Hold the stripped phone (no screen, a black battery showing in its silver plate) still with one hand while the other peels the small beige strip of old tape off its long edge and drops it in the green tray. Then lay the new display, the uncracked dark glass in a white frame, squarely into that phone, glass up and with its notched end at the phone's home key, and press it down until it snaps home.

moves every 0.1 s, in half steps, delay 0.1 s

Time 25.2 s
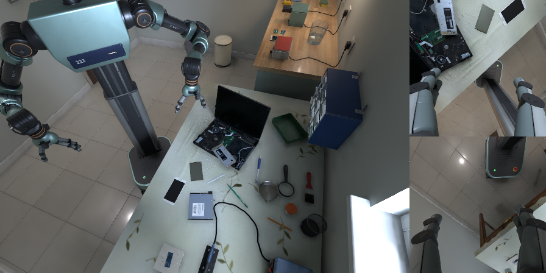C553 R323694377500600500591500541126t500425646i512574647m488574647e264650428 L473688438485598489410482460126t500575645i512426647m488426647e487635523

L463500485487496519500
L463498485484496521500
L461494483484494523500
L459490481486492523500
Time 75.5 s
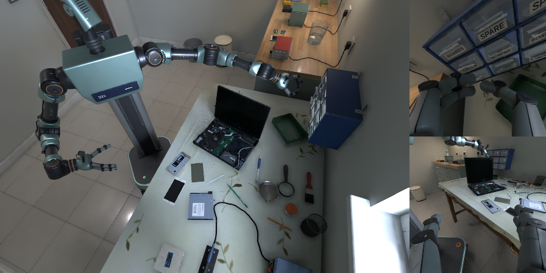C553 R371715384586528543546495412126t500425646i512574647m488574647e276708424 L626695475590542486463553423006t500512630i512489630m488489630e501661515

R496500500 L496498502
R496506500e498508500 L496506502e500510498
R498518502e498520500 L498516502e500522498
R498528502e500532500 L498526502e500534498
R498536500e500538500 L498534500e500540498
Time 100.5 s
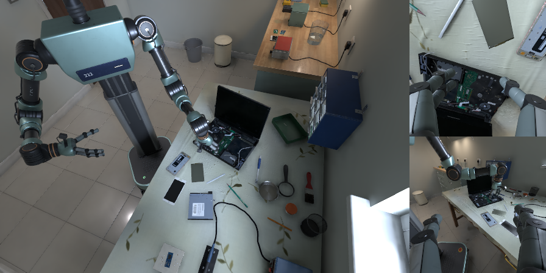C553 R371682384586528543546495412126t500425646i512574647m488574647e276675424 L491737405511599510409506540080t500549646i512452647m488452647e449683471

L404544517495520512500
L408538517493518512500
L420530518493514510500
L437522517494510506500
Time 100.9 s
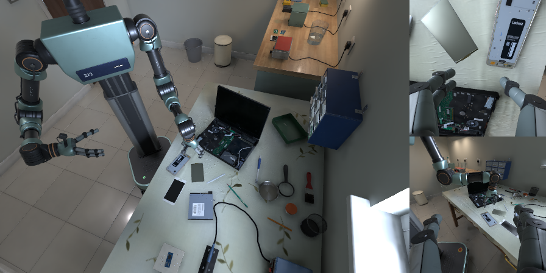C553 R371682384586528543546495412126t500425646i512574647m488574647e276675424 L471747408504600505415501553080t500549646i512452647m488452647e435688477

L455516515496508504500
L465512511496506504500
L475506508496504504500
L483504507
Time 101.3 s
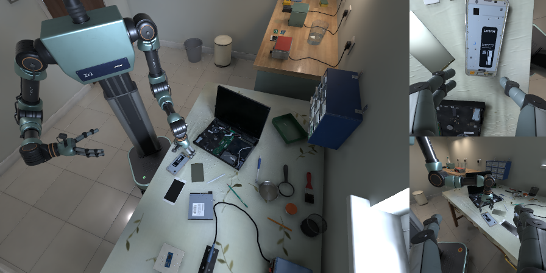C553 R370682384586528543546495412126t500425646i512574647m488574647e276675424 L459751410501600501419500559080t500549646i512452647m488452647e426689482

hold
hold
hold
hold
L500498504
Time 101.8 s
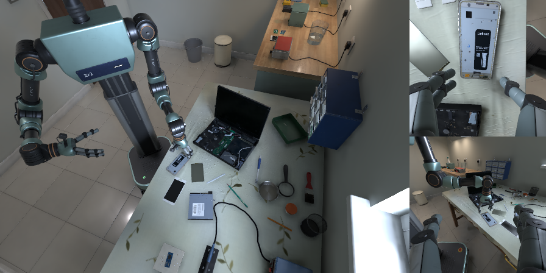C553 R371682384586528543546495412126t500425646i512574647m488574647e276675424 L457752411500600500419500559080t500549646i512452647m488452647e424689483

L498496506
hold
hold
hold
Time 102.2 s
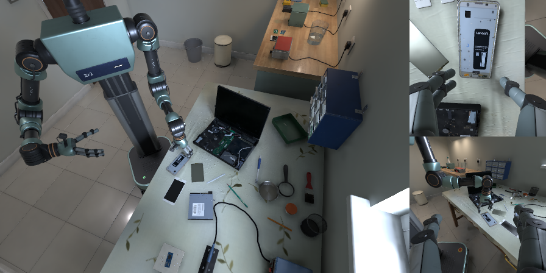C553 R370682384586528543546495412126t500425646i512574647m488574647e276675424 L457751411500600500419500559080t500549646i512452647m488452647e424689484

L503500488
L506500472500498500500
L509500457500494500500
L510502445498492500500
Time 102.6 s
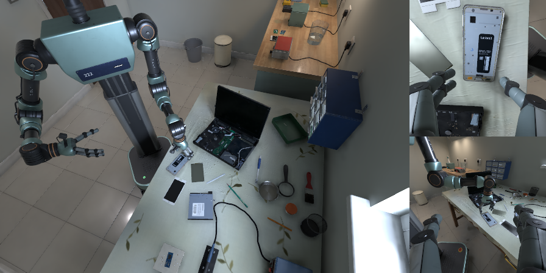C553 R370682384586528543546495412126t500425646i512574647m488574647e276675424 L457752407500600501419500558080t500549646i512452647m488452647e425689481

L507506430498490500500
L502506420500490500500
L495508413500488500500
L486510417498488500500
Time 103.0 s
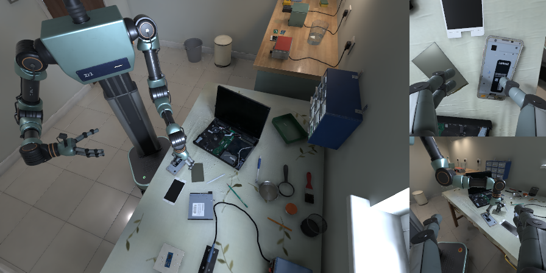C553 R371682384586528543546495412126t500425646i512574647m488574647e276675424 L459753391500600501415500552080t500549646i512452647m488452647e429685466

L478510424498490500500
L475510434498490500500
L476508448498492500500
L481506464498494500500
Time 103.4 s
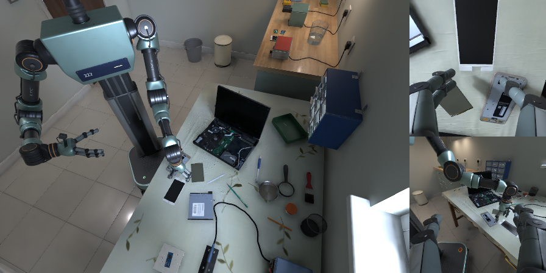C553 R370682384586528543546495412126t500425646i512574647m488574647e276675424 L454756375500600500411500545080t500549646i512452647m488452647e431678449

L486504475
L489504483500498500500
L493502487
L497500492
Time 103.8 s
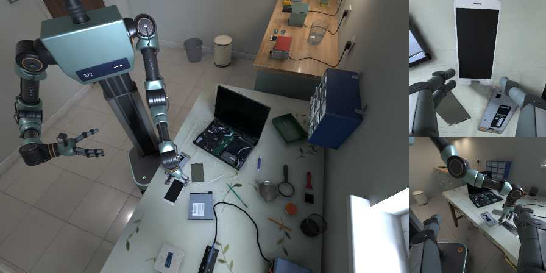C553 R370682384586528543546495412126t500425646i512574647m488574647e276675424 L451757369500600500410500543080t500549646i512452647m488452647e432672442

hold
L500498502
L500498504500498502500
hold
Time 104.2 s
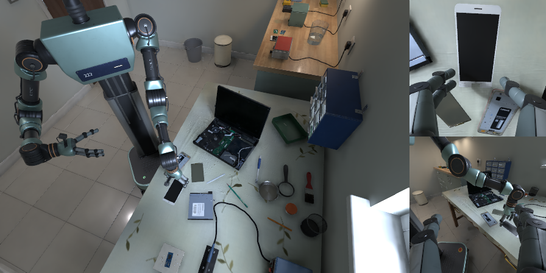C553 R370682384586528543546495412126t500425646i512574647m488574647e276675424 L450758368500600500409500542080t500549646i512452647m488452647e432671440

hold
L502502504t500496500i500504500m500504500
L504506504t500494500
L506506504t500480498i500514499m500515499
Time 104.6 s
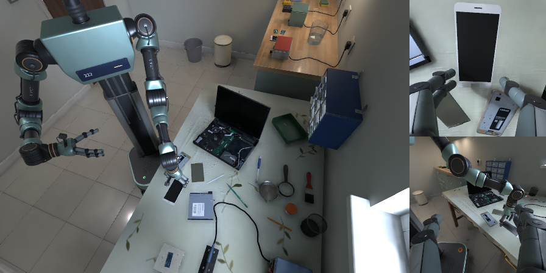C553 R370682384586528543546495412126t500425646i512574647m488574647e276675424 L451758368500600500409499542077t500547646i512454647m488454647e432671440

L506504504498500498500t500497500i500503500m500504500
L506504504t500504500i500499500m500498500
L504506506
Lt500505500m500496500
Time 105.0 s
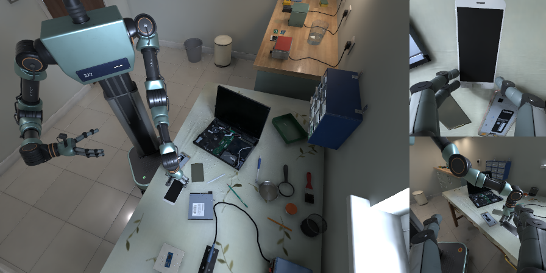C553 R370682384586528543546495412126t500425646i512574647m488574647e276675424 L452760368501600500409501542067t500542645i512458647m488459647e433671440

hold
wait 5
L500496502
hold
hold
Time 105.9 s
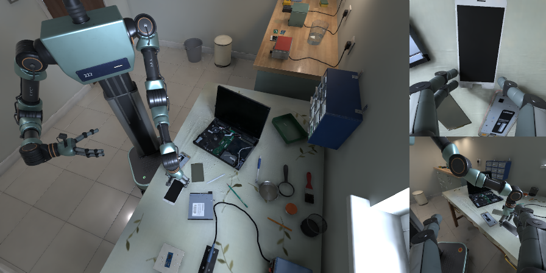C553 R370682384586528543546495412126t500425646i512574647m488574647e276675424 L452760368501600500409501542071t500545645i512457647m488456647e433671440

hold
L500500504
hold
L500500502
L502502502
L502502502
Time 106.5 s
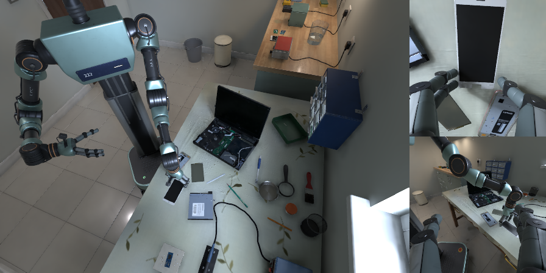C553 R370682384586528543546495412126t500425646i512574647m488574647e276675424 L452761369501600500409501542071t500545645i512457647m488456647e433671440

hold
L500502504i500499500
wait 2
Lt500495500i500505500m500505500
hold
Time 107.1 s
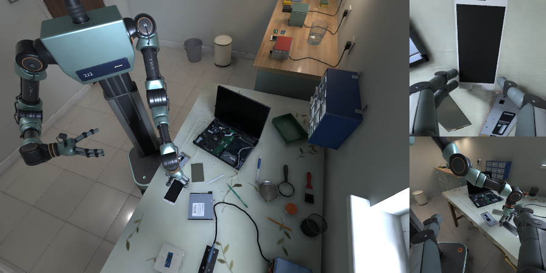C553 R370682384586528543546495412126t500425646i512574647m488574647e276675424 L452761368501600499409501542071t500545645i512457647m488456646e433670440

L500500504
Lt500495500i500505500m500505500
Lt500495500i500505500m500505500
Lt500495500i500505500m500505500
L500502504t500495500i500505500m500505500
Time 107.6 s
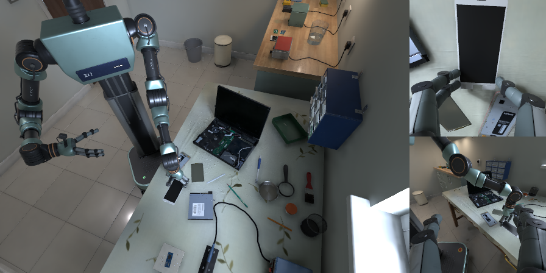C553 R370682384586528543546495412126t500425646i512574647m488574647e276675424 L452761368501600499409501542061t500540645i512462646m488462646e433670440

Lt500495500i500505500m500505500
L500502504t500495500i500505500m500505500
Lt500495500i500499500m500500501
Lt500495500i500499500
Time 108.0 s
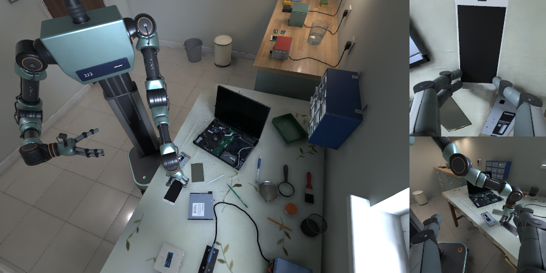C553 R370682384586528543546495412126t500425646i512574647m488574647e276675424 L452761368501600499409501542053t500535645i512465647m488465647e434670439

Lt500499500i500501500m500501500
L500500504t500496499i500505499m500504499
Lt500493498i500507499m500507499
L500502504t500491498i500508499m500508499
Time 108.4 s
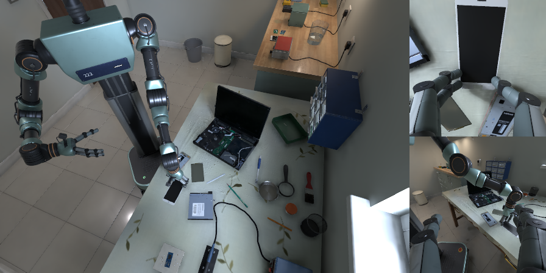C553 R370682384586528543546495412126t500425646i512574647m488574647e276675424 L452761368501600500409501542052t500534646i512464647m488465647e433670439

hold
hold
L500500504
hold
hold
L500502504
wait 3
